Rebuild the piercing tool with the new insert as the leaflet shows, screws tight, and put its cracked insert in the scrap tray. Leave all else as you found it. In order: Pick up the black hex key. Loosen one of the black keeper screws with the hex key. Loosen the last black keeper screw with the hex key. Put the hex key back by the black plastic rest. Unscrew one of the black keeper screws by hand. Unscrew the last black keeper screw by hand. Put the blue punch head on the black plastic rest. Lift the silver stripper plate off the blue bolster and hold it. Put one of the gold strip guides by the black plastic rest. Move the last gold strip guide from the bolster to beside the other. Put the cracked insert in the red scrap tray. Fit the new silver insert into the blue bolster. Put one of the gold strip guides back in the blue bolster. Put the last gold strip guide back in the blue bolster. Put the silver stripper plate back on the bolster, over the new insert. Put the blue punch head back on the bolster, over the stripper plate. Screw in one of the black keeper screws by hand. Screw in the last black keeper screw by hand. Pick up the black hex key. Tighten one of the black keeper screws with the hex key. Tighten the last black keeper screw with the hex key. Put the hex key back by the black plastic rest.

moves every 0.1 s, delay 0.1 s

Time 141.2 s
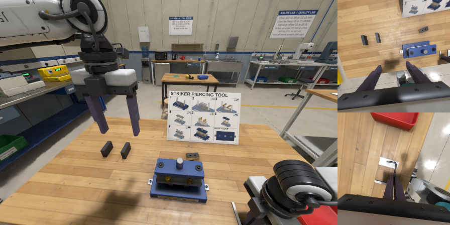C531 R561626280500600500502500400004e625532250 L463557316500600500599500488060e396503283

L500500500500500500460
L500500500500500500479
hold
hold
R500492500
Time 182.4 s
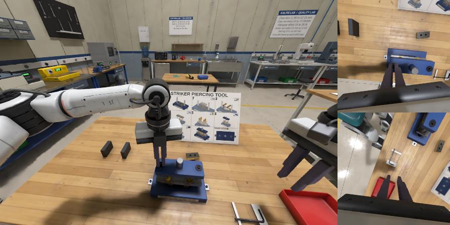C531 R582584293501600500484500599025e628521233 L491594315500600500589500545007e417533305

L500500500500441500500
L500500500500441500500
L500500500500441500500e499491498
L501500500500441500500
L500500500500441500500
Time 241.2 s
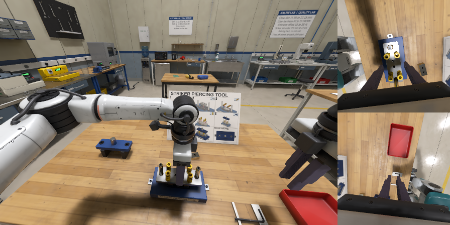C531 R583585293500600500489500401019e630533236 L508604313500600500511500599074e433534308

hold
hold
hold
L500511499500499500497
L499522499500499500497
L499523499
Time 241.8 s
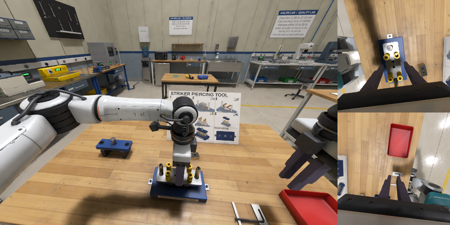C531 R583585293500600500489500401019e630533236 L508608313500600500510500599074e433537308

L500517500
L501510500
hold
hold
hold
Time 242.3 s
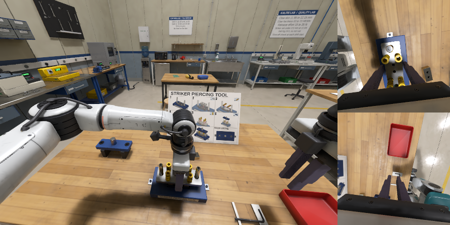C531 R583585293500600500489500401019e630533236 L508614313500600500510500599071e433539308

hold
hold
L499500500500500500460
L499500500500500500460
L500500500500500500460
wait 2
L500500500500500500490
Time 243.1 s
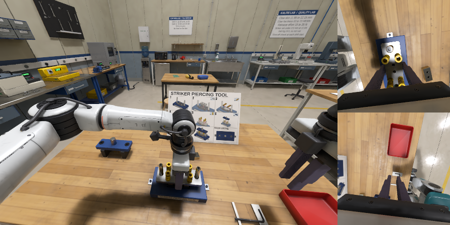C531 R583585293500600500489500401019e630533236 L508614313500600500510500599057e433539308

L500496500500500500490
L500489500500500500490
L500478500
L500469500
L500469500
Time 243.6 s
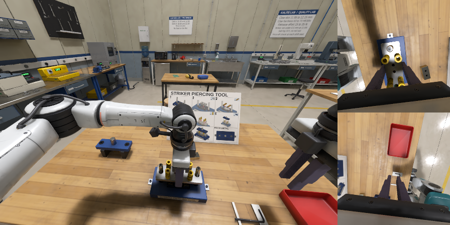C531 R583585293500600500489500401019e630533236 L508607313500600500510500599058e433536308

L500478500
L500488500
L500492500
L500493500
hold
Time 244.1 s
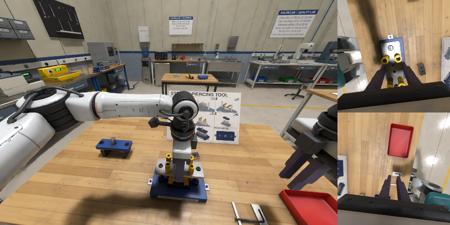C531 R583585293500600500489500401019e630533236 L508601313500600500510500599058e433533307

hold
hold
R500500499500500500540 L500486500
R497500500500500500540 L498474500
R485501503500500500540 L486470501
R471502507500500500540e491490522 L471475502
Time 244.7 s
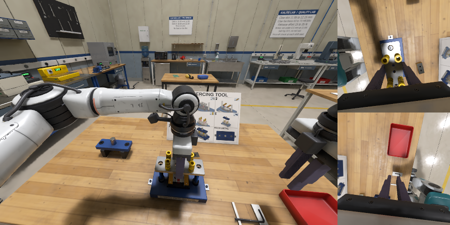C531 R581585293500600500489500401032e629532238 L507594313500600500510500599058e430529307

R458504510500500500527 L456484504
R452504512 L449493504
R450505512 L446498504
R449504512 L447498504
R449504512e468490538 L447497504e456502480
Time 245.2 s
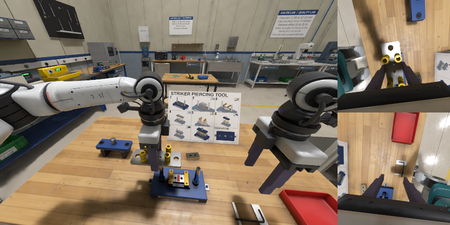C531 R558587299500600500489500401070e618527259 L482590316501600500510500599058e405530301

R450504511e466490536 L447497504e457503475
R450505511e463493534 L446497504e459504473
R450505512 L446497504e461505471
R450505512 L447498505e465506470
R450507512 L447498505e469508470
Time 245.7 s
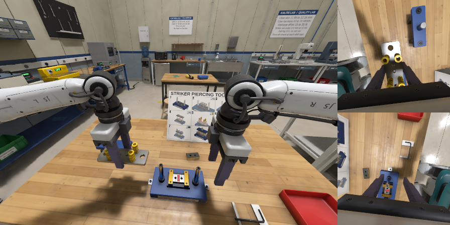C531 R530590306501600500489500401070e597523278 L453590319501600500510500599058e383533286

R451511512 L447497504e472506469
R453515511 L450497504
R458522510 L459497503
R464527509 L471497502
R477526506 L486497501
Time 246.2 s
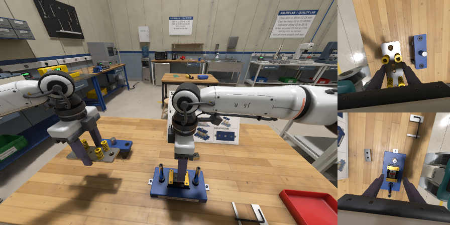C531 R503600313501600499489499401070e574527289 L426590322500600500510500599058e371537272

R491521503
R499513502
R501507500
hold
R500501500 L500497500
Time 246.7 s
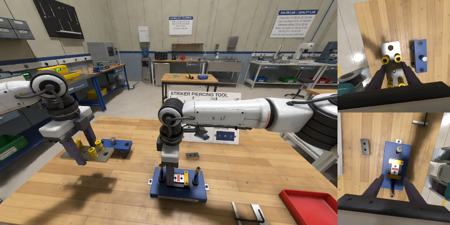C531 R501607314500600500489500401070e572531290 L425590322500600500510500599058e371537271

hold
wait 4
R501499499
hold
hold
hold
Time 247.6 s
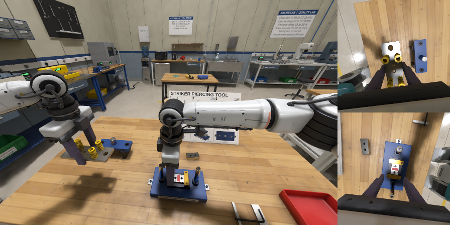C531 R501607314500600500489500401070e572531290 L425590322500600500510500599058e371537271

R500508499
R500515499
R501516499
R501512499
R500506499
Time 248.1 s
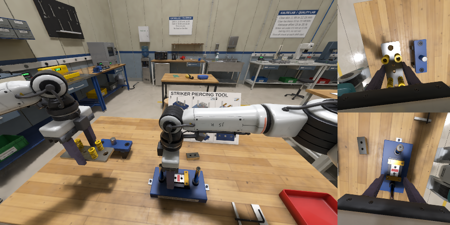C531 R501613314500600500489500401070e572534291 L425590322500600500510500599058e371537271

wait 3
R501500500500500500460
R501500500500500500460
R500500500500500500460
hold
R500499499500500500460
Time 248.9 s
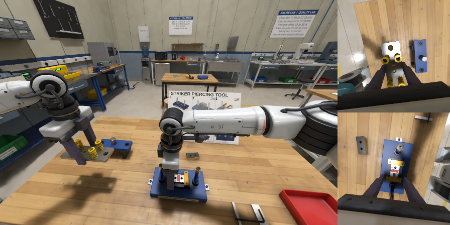C531 R501613314500600500489500401055e572534291 L425590322500600500510500599058e371537271

R500499499500500500490
R500495499500500500490
R500488499500500500490
R501482506
R502480519
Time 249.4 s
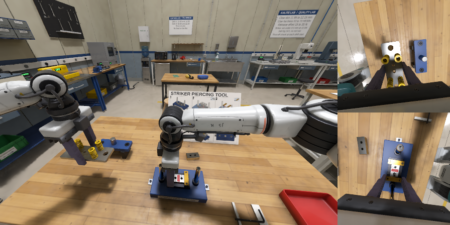C531 R501610314500600500489500401055e572532291 L425590322500600500510500599058e371537271

R502486532
R502497542
R503508546
R503515545
R502525535
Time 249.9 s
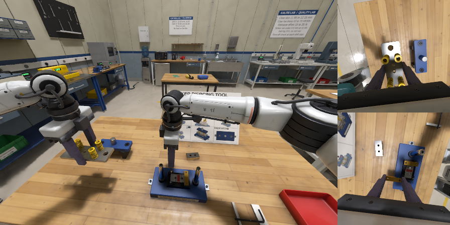C531 R502608334500600499489499401055e563536292 L425590322500600500510500599058e371537271

R501537519
R501540507
R501532502
R500519500
R500508500
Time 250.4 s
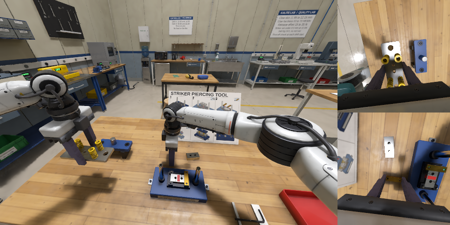C531 R503625341500600500489500401055e559545293 L425590322500600500510500599058e371537271

hold
hold
R500500499500500500515
hold
hold
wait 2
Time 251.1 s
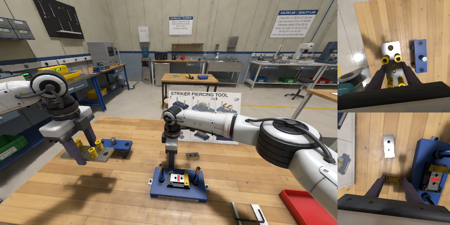C531 R503626341500600500489500401070e559545293 L425590322500600500510500599058e371537271

hold
R500497500
R500486500
R500472499
R502461497
R504457493
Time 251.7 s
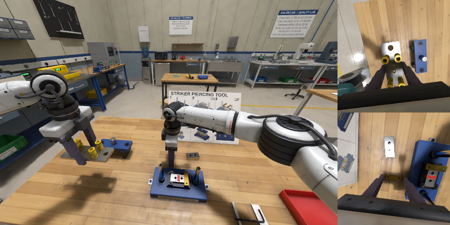C531 R503618341500600500489500401070e561540293 L425590322500600500510500599058e371537271

R509466480
R516477466e533479494
R520484459
R520488457
R519493457
